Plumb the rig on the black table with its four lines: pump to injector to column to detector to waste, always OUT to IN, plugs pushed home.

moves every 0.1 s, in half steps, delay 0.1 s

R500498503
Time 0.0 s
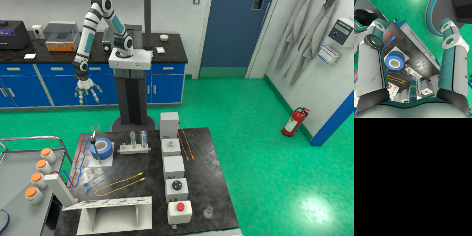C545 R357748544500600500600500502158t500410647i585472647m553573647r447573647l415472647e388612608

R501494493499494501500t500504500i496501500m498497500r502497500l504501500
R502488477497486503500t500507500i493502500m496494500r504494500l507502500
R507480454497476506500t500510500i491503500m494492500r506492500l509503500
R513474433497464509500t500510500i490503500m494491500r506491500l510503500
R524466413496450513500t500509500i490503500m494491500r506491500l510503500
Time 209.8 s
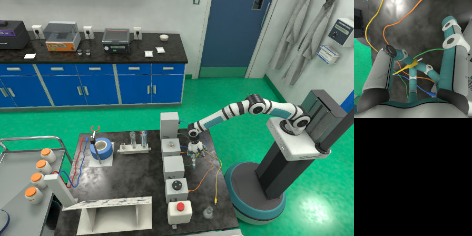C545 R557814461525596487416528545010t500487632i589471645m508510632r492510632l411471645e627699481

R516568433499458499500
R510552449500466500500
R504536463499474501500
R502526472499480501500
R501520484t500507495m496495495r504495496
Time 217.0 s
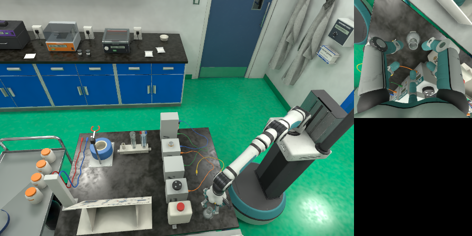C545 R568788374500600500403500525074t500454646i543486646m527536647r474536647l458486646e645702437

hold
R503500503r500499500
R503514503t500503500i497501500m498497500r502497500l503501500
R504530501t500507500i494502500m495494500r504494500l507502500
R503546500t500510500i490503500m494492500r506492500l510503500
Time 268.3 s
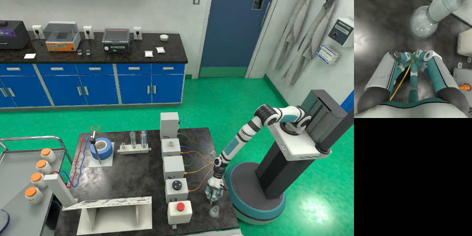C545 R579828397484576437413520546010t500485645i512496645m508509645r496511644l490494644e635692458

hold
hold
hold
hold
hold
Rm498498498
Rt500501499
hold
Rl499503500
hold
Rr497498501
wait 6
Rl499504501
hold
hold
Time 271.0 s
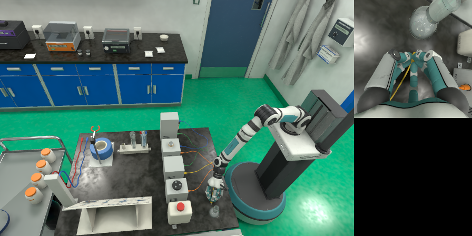C545 R579828397484576437413520546009t500486646i511496644m508509645r495511644l490494644e635692458

R499468501499508501500
R497452500499518501500m497497498
R493442499499528501500
R486436492499536501500t500501500i500501500m498498499r500497499l501502500
R477438487499538501500
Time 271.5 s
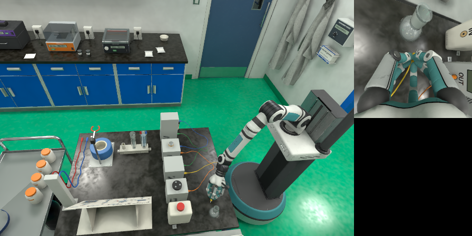C545 R576816396471575440424520562009t500486646i511496644m506509645r493512646l489495645e641681457

R470442483499538501500
R467448477499538501500t500501499
R468454473499538501500
R474468475499532501500
R482480481500524500500i499501500
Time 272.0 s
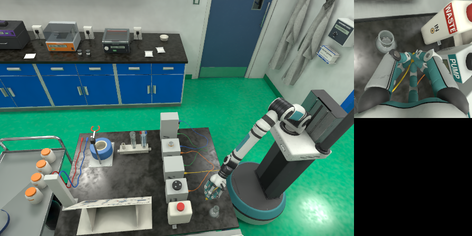C545 R568804391453574451446520582010t500486646i511496645m506509645r493512646l488494645e647675454

R485484484499520501500
R485484484499520501500
R490488485500518500500
R491490486501516501500
R492494488500514503500i499501499
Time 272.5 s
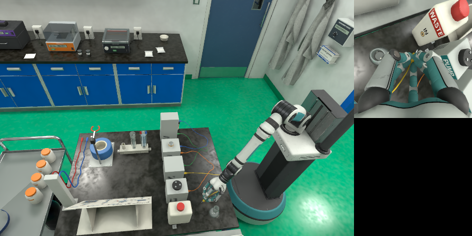C545 R563801386445574461463520591010t500486646i511496645m506509645r493512646l488494646e651676448

R492494488499514501500
R491494489499514501500
R494496489499516501500
R494498486500516500500
R495498485500518500500
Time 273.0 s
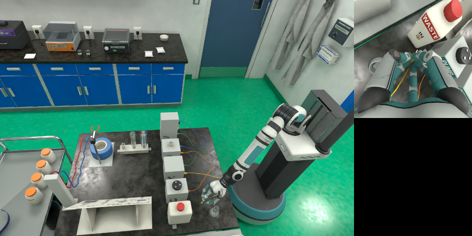C545 R561800381440573468475520595010t500486646i511496645m506509645r493512646l488494646e652678444

R495498485499518501500
R498502485499520501500
R495504479499526501500
R496510472500534500500
R498512473500534500500
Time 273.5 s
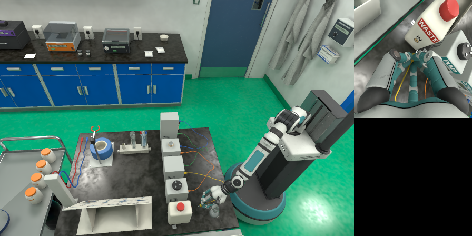C545 R558801376433573482497521598010t500486646i511496645m506509645r493512646l488494646e653685437

R502516480499528501500
R501522490499516501500
R500528494
R500524497
R503516500
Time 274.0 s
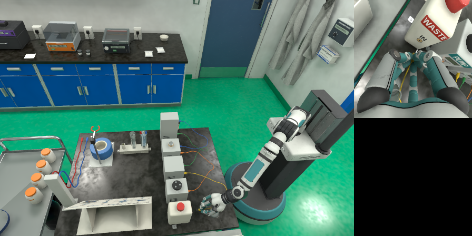C545 R558808372432572491510521597010t500486646i511496645m506509645r493512646l488494646e653693432

R503506503
hold
hold
R501498501
hold
hold
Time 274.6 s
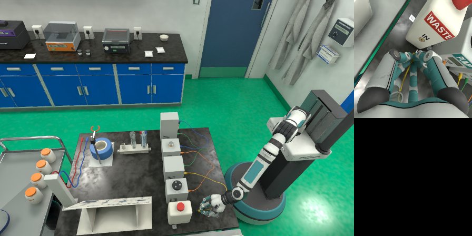C545 R558809372432572491510521597010t500486646i511496645m506509645r493512646l488494646e653694432

hold
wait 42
R489500503500498500500
R477504504500496500500
R472506504499494499500
R473504502
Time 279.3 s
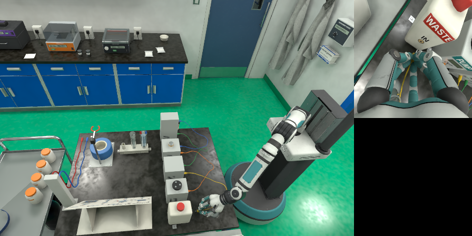C545 R555810372432573490508521597010t500486646i511496645m506509645r493512646l488494646e651697433

R477500501500496500500
R483498501
R486498500
R489498500
R490498502
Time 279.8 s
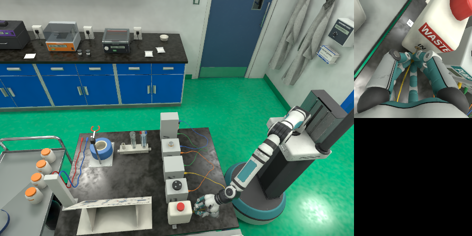C545 R549811372433573488506521598010t500486646i511496645m506509645r493512646l488494646e649700434

R493496502
R496496502
Rt500503499i497502499m498497498r502495498l504503498
hold
hold
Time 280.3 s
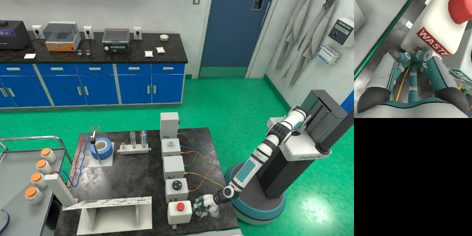C545 R548811372433573488506521598009t500487645i510496645m506509645r492512646l488495646e648701434

R490494502499500507500t500501499i499501499m499498499r501496498l503502498
R484490499498500514500
R484490499498500517500
R483488498498500517500r503496498
R480488498
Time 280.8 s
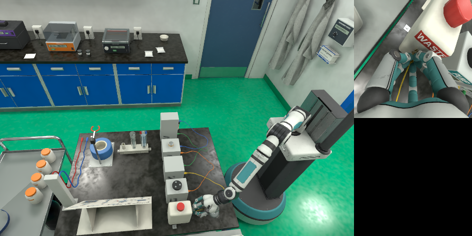C545 R546810371427567487504522597011t500487645i510496645m505509645r489513647l484495647e649702433

R477488498
R480488501499500504500
R480490501
R480492504
R483494503
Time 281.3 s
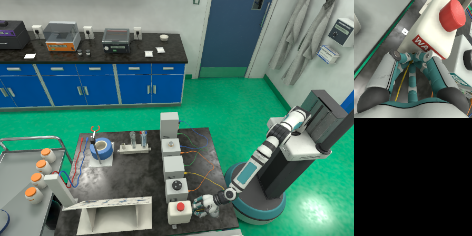C545 R545809371425565487503523597012t500487645i510496644m505509645r487514648l482495647e648703433

R494500503499502501500
R506504503499502499500i500501500
R510504504500500497500
R510502504500500497500
R510500504
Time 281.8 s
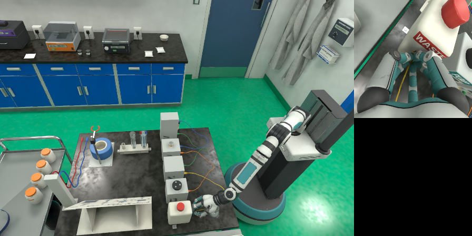C545 R546811372427567487504523597009t500487645i511496645m505508645r492512646l487493646e648702433

hold
hold
Rt500503499i495502497m497495497r504494496l507504496
Rt500504499r504493496
Rl507504496
Ri495502497m496495496
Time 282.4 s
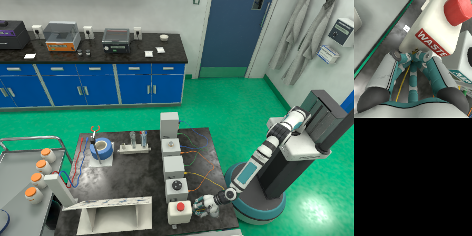C545 R547811371427567487504523597006t500488645i510496644m505507645r493511646l489494645e649702433

Rt500503498r504493496l507504496
Rt500500501i501500502m502502502r500499501l500502501
Ri501500500m501500500r500498499l500502499
Rt500503499i496502498m497496498r503494497l505504497
Rt500506497i493503496m495493496r505491495l508504495
Rt500503498i495502497m497495497r503494496l506503497
R503494503t500493500i506498500m504505500r497503499l495500499
R503492503t500482501i517495501m511516501r490513500l484496501
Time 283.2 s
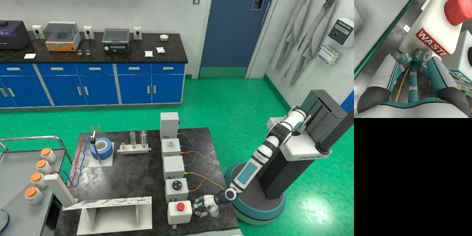C545 R547811371427567487504523597006t500489645i510496645m505508645r493511646l489495646e649702433

R504488504t500481501i520494502m514519502r488516501l480495501
R507480504t500485501m511515502l483495502
R510470504
R514454508500500500500t500497500i507498501
R522442515i505498501r499501500l499500500
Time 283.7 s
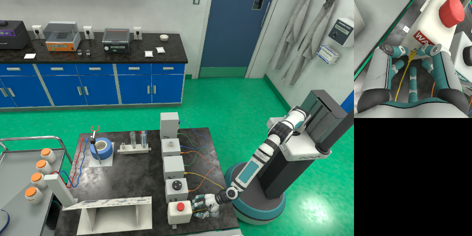C545 R548806372427567487504523597048t500468647i529490646m519526647r481526647l469490647e650696434

R533430523i502499500
R548422534
R557422545i499501500
R561430554
R566440561
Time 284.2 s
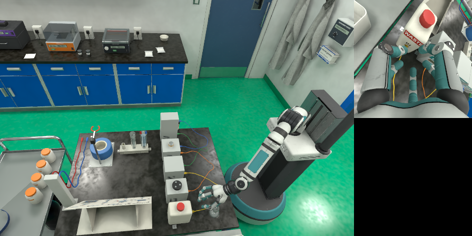C545 R559787380427567487504523597049t500467646i532490647m519526647r481527647l469490647e659672441

R567448566
R569458573
R569466575
R565474571
R553482560
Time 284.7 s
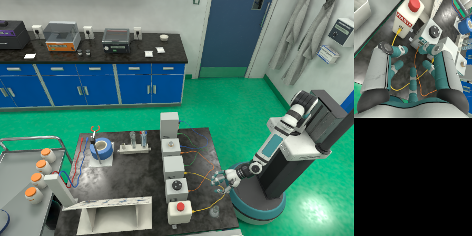C545 R578776398427567487504523597049t500467646i531490647m519526647r481527647l469490647e671654453

R538490547
R527494533
R516496521
hold
hold
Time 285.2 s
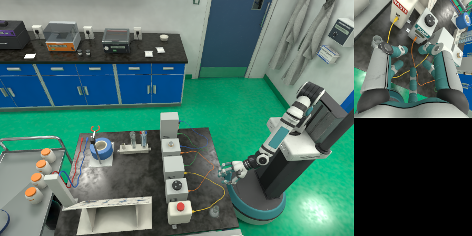C545 R585773407427567487504523597049t500467646i531490647m519526647r481527647l469490647e675650458

hold
hold
hold
R500498503
hold
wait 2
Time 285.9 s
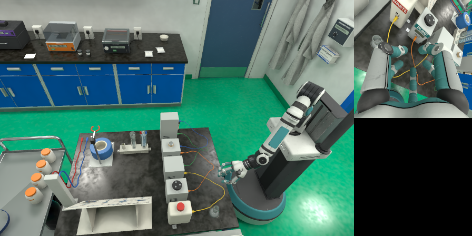C545 R585774407427567487504523597049t500467646i531490647m519526647r481527647l469490647e675650458

hold
hold
hold
hold
hold
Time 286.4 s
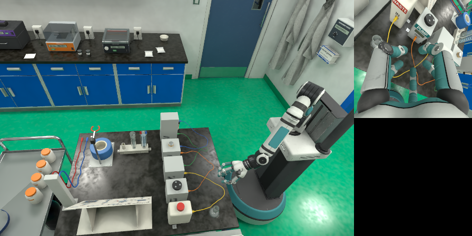C545 R585774407427567487504523597049t500467646i531490647m519526647r481527647l469490647e675650458

hold
hold
hold
hold
hold
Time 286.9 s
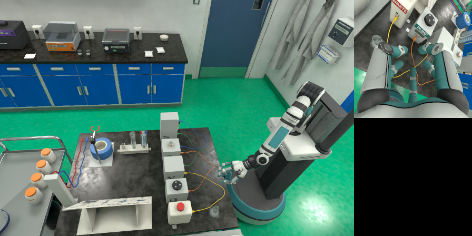C545 R585774407427567487504523597049t500467646i531490647m519526647r481527647l469490647e675650458

done
